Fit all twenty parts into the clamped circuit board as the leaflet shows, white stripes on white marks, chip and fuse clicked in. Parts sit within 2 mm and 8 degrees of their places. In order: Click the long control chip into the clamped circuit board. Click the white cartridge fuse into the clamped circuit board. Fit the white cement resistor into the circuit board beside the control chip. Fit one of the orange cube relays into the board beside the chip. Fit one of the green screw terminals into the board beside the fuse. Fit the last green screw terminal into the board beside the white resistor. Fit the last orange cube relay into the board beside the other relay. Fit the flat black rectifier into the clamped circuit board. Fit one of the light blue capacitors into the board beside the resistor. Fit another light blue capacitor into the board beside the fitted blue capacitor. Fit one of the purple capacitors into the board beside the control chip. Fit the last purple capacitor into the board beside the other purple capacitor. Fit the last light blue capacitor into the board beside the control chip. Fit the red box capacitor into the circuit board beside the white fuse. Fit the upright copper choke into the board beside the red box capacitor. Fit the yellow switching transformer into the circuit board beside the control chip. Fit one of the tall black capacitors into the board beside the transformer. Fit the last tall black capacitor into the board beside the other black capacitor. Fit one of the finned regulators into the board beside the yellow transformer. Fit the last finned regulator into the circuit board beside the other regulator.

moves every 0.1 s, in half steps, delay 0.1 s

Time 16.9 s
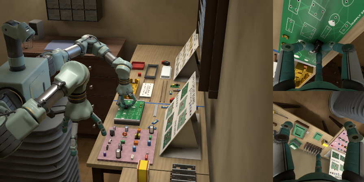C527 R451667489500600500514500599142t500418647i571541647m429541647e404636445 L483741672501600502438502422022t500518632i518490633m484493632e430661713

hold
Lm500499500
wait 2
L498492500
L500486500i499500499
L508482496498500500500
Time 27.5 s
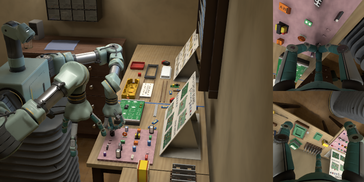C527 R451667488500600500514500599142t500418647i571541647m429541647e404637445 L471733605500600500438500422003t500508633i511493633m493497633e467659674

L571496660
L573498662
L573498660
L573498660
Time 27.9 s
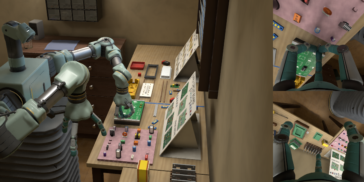C527 R451667489500600500514500599142t500418647i571541647m429541647e404637445 L485732633500600499438499422003t500508633i511493633m493497633e451657696

L571498660
L571500658
L568504653
L555516627
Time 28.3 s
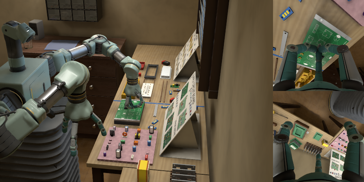C527 R451667489500600500514500599142t500418647i571541647m429541647e404637445 L497732659500600499438499422003t500508633i511493633m493497633e443657704

L541526596
L523530557
L512524527
L503514510
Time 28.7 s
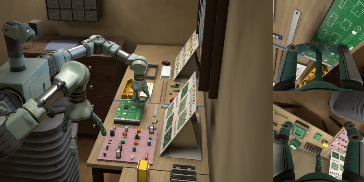C527 R451667489500600500514500599142t500418647i571541647m429541647e404637445 L504736673499600499438499422003t500508633i511494633m493497633e442659704

hold
hold
hold
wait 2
L498496498
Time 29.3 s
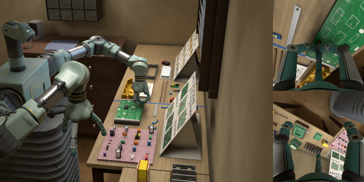C527 R451667489500600500514500599142t500418647i571541647m429541647e404637445 L504738675500600500438500422003t500508633i511494633m493497633e443660704

L498496496
hold
hold
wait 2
L498498500502508500500
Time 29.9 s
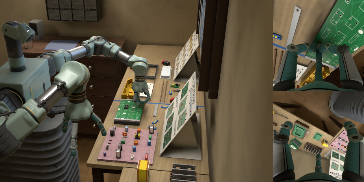C527 R451667489500600500514500599142t500418647i571541647m429541647e404637445 L504738674500600500438500422003t500508633i511494633m493497633e443660704

L498498500504516500500
L498502500
L498504500502510500500
L498508500
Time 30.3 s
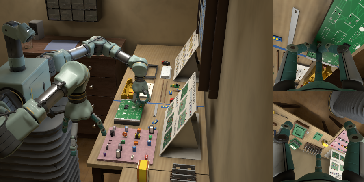C527 R451667489500600500514500599142t500418647i571541647m429541647e404637445 L504738674500600501433501426003t500508633i511494633m493497633e443660704

L498508500
L498506500
hold
hold
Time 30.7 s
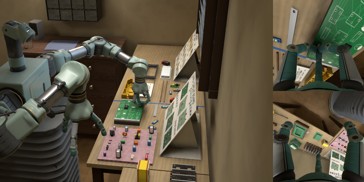C527 R451667489500600500514500599142t500418647i571541647m429541647e404637445 L504740674500600501432501427003t500508633i511494633m493497633e443661704

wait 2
Lt500500498i497502498m501500498
Lt500503499i500500499m498497499
Lt500506500i502499500m495496500
Li502499500m495496500
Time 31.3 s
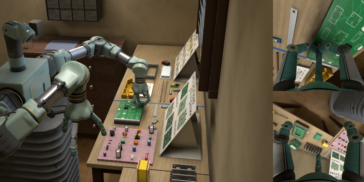C527 R451667489500600500514500599142t500418647i571541647m429541647e404637445 L504740674500600501432501427006t500510632i511493632m491496632e443661704

Lt500504500m496497500
Lt500501500m498499500
hold
hold
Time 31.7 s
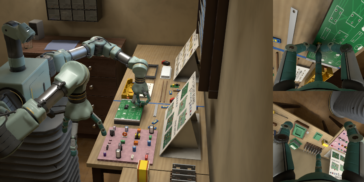C527 R451667489500600500514500599142t500418647i571541647m429541647e404637445 L504740674500600501432501427013t500515633i513493633m487493632e443661704

L498490500
L498486500500498500500
L498480498498492500500
L500480498498484500500
L500484498
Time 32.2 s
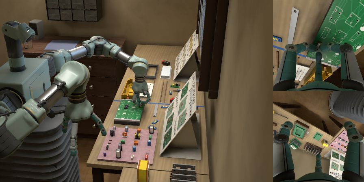C527 R451667489500600500514500599142t500418647i571541647m429541647e404637445 L504738674500600501435500424013t500514633i513493633m487493632e443660704

L500490498498490500500
hold
Lt500495500i496502500m503502500
L498496500i496503500m504502500
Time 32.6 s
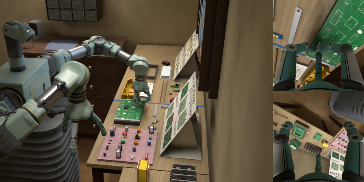C527 R451667489500600500514500599142t500418647i571541647m429541647e404637445 L505737674499600500438500422013t500514633i513493633m487493632e443660704

Lt500495500i496503500m504502500
Lt500495500i495503500m504502500
Lt500495500i495502500m504502500
Lt500496500i495502500m504502500
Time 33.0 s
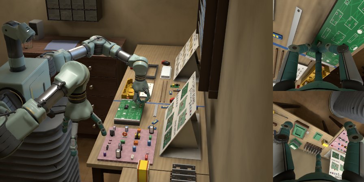C527 R451667489500600500514500599142t500418647i571541647m429541647e404637445 L504737674499600500438500422001t500507633i507496633m492495633e443660704

L498498500m505503500
L498502500t500497498i496503497m503502498
L498508500t500495497i495504496m504502497
L498512500
L498514498
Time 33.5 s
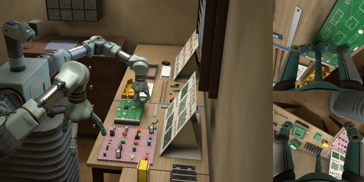C527 R451667489500600500514500599142t500418647i571541647m429541647e404637445 L505738674500600500438500422000t500506634i506496634m493496634e443660704

L498516500
L498518500t500493495i491506493m508505494
Lt500486489i482511483m517510484
L498510500t500480482i475515472m524514474
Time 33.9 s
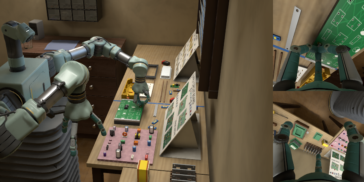C527 R451667489500600500514500599142t500418647i571541647m429541647e404637445 L505740674500600500438500422000t500505633i506496633m494496633e443661704

L496496500i475516472m524515474
L496482502
L496476502
L498474500
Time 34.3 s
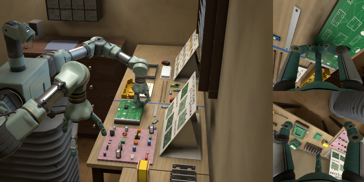C527 R452667489500600500514500599142t500418647i571541647m429541647e404637445 L505739674499600500438500422000t500505632i505496633m494496632e443661704

hold
L498490498
L498494500
hold
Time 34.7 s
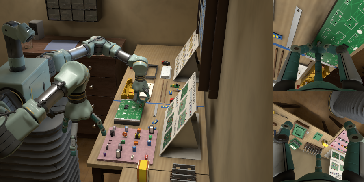C527 R451667489500600500514500599142t500418647i571541647m429541647e404637445 L505737674500600500438500422000t500505632i505496633m494496632e443660704

hold
Lt500482484i477514475m522513476
Lt500486488i481511481m518510482
L498490498t500490492i486508487m513507488
L498480500t500494495i491505492m508504493
L498464500t500499498i496501497m503501497
L498452500t500500499i498500498m501500499
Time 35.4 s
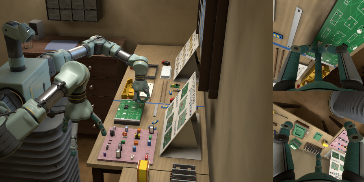C527 R451667489500600500514500599142t500418647i571541647m429541647e404637445 L505736674500600500438500422000t500505632i505496633m494496632e443659704

L498444498
L498442498e500472498
L498452498e498472498
L498462500
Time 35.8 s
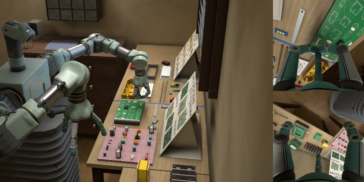C527 R451667489500600500514500599142t500418647i571541647m429541647e404636445 L505727674500600500438500422000t500506632i506495633m493495632e442655705

L498478500
hold
hold
L498496500
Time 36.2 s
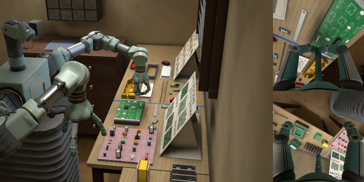C527 R451667489500600500514500599142t500418647i571541647m429541647e404637445 L505724674500600500438500422000t500506632i506495633m493495632e442653705

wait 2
Lt500502502i499500501m500499502
Lt500514509i511493509m489492510
Lt500542518i533480517m466479519
Lt500561514i558467513m446469514
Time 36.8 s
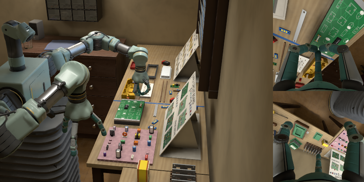C527 R451667489500600500514500599142t500418647i571541647m429541647e404637445 L505723674500600500438500422014t500515639i511491639m488491639e442653704

Lt500553506i546474507m452473505
Lt500536497i532483497m467482496
Lt500518495i516492495m483491495
Lt500509497m492496497
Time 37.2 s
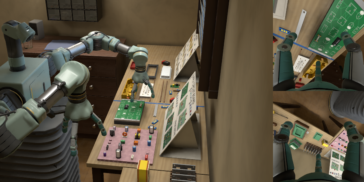C527 R451667489500600500514500599142t500418647i571541647m429541647e404637445 L505723674500600500438500422141t500580648i566461648m432459648e442653705

hold
L498496498500498498500t500489500i494504500m506504500
L498496494500496498500t500487500i490506500m510507500
L495494482500488500500t500488500i491506500
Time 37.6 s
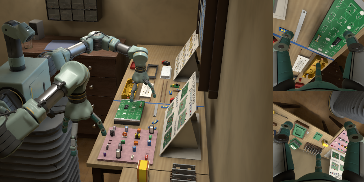C527 R451667489500600500514500599142t500418647i571541647m429541647e404637445 L505723674500600500439500421132t500573647i564462647m435462647e442653705

L494494466500478500500t500492499i492505499m508505499
L493494448500468500500t500494499i491506499m509505499
L492494434500460500500t500495500i491506500m509506500
L492496428500454500500t500495500i490506500m510506500
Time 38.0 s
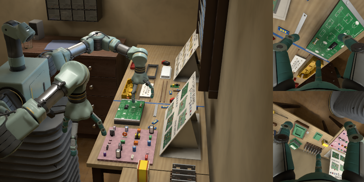C527 R451667489500600500514500599142t500418647i571541647m429541647e404637445 L504723669500600500449500414111t500565646i554468646m445468647e443653704

L490496424500452500500t500493500i489506500m511506500
L490498424500450500500t500493500i490506500m510506500
L490498426500450500500t500492500i490506500m510506500
L492496426500450500500t500492500i490506500m510506500
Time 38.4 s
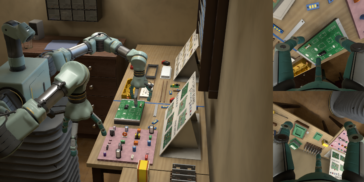C527 R451667489500600500514500599142t500418647i571541647m429541647e404637445 L503723657500600500473500404088t500557647i543475647m457475647e447653700

L492496426500450500500t500492500i490506500m510506500
L492498424498452500500t500492500i490506500m510506500
L490498424498452500500t500488500i489506500m511506500
L492498424498452498500t500488500i489506500m511506500
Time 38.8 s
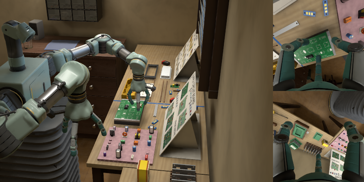C527 R451667489500600500514500599142t500418647i571541647m429541647e404637445 L502723643500600500504500400059t500545647i529483647m470483647e453654694

L490498424500450500500t500488500i489506500m511506500
L492498426500450500500t500488500i490506500m511506500
L490496426500450500500t500488500i495503500m505503500
L492498426500452500500t500488500i496502500m505503500
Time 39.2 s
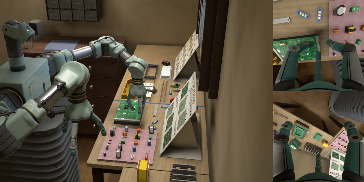C527 R451667489500600500514500599142t500418647i571541647m429541647e404636445 L501723632500600500528500404034t500531647i519489647m481489647e457655689

L492496424500452500500t500493499i498501499m502501499
L492498426500450500500t500493497i487507494m513507494
L490498426498450500500t500497500i499501500m501501500
L490498426498450500500t500495498i494503497m506504497
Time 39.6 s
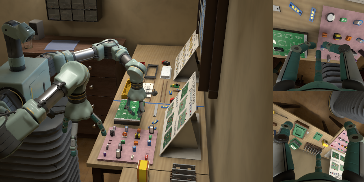C527 R451667489500600500514500599142t500418647i571541647m429541647e404636445 L500723620500600500553500415015t500520645i511493644m489493644e463656681

L492496426500452498500t500488495i487507492m513508492
L492496426500452500500t500501501i502499501m498499501
L492498426500452500500t500497500i497502499m503502499
L492498426500450500500t500505504i509494505m491493505
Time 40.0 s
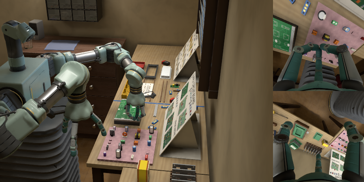C527 R451667489500600500514500599142t500418647i571541647m429541647e404636445 L498723608500600500574500433006t500515644i508496643m492496643e467658673

L492498426500450500500m493495503
L490498426500450500500
L490498426498452500500
L490498426498450498500
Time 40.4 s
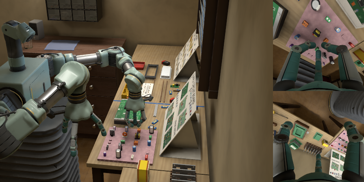C527 R451667489500600500514500599142t500418647i571541647m429541647e404636445 L497723594500600500591501459019t500518647i515491646m485491646e472661660

L492496426498452498500
L492498426500450500500
L492498426500452500500
L492500426500452500500
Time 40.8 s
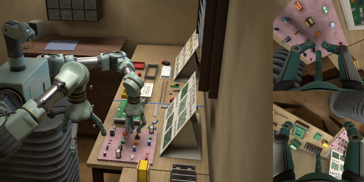C527 R451667489500600500514500599142t500418647i571541647m429541647e404636445 L496723582500600500599500486019t500518647i515491647m485491646e475663649

L490502428500452500500
L492516428500450500500
L492536428498450500500
L492558430498452500500
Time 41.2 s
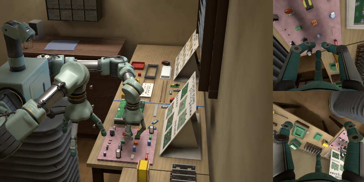C527 R451667488500600500514500599142t500418647i571541647m429541647e404636445 L495724572500600500600500510020t500518647i515491647m485491646e476665641

L492570434500456498500
L493566446500464498500
L494550464500476498500
L495528480498486500500
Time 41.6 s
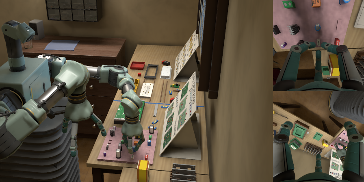C527 R451667488500600500514500599142t500418647i571541647m429541647e404636445 L494736560500600501594500534020t500518647i515491647m485491646e475675628

hold
L498502498
hold
hold
L498498502
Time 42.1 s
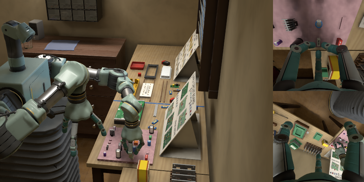C527 R451667489500600500514500599142t500418647i571541647m429541647e404636445 L494738559500600500593500537020t500518647i515491647m485491646e475676627

hold
hold
L498498504
L498498506
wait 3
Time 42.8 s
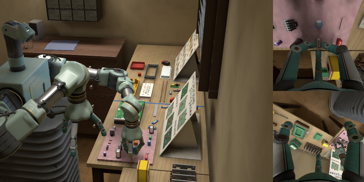C527 R451667489500600500514500599142t500418647i571541647m429541647e404636445 L494738560500600500593500537020t500518647i515491647m485491646e475677628

hold
L498498502
L498502502
L498508502
L498516502
L498520502
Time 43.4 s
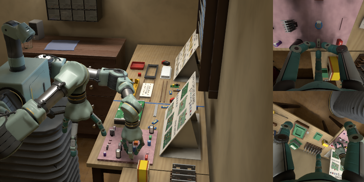C527 R451667488500600500514500599142t500418647i571541647m429541647e404636445 L494739560500600500593500537020t500518647i515491647m485491646e475677628

L498520502
L498516502
L498510502
hold
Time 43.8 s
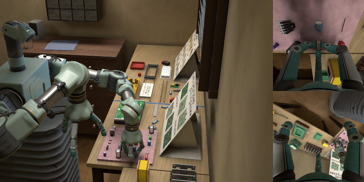C527 R451667488500600500514500599142t500418647i571541647m429541647e404636445 L494742560500600500593500537020t500518647i515491647m485491646e474679628

hold
hold
Lt500495500i496502500m503502500
hold
Lt500495500i496503500m504502500
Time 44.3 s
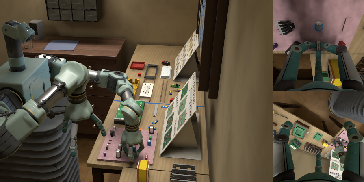C527 R451667489500600500514500599142t500418647i571541647m429541647e404636445 L494743560500600500593500537014t500514647i513492647m486492646e474680628

Lt500495500i496503500m504502500
Lt500499499i498501499m501501499
L498498502t500496497i494503496m505503497
Lt500495497
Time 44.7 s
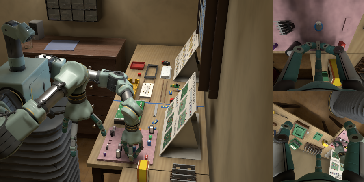C527 R451667489500600500514500599142t500418647i571541647m429541647e404636445 L494743560500600500593500537012t500513647i512493647m487492647e474680628

Li495503497
Lt500496498
hold
hold
L498486502
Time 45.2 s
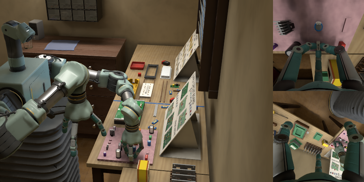C527 R451667488500600500514500599142t500418647i571541647m429541647e404636445 L494743560500600500593500537010t500512646i511493646m488493646e474680628

L496472506
L495448526
L491430557502498498500
L487436601
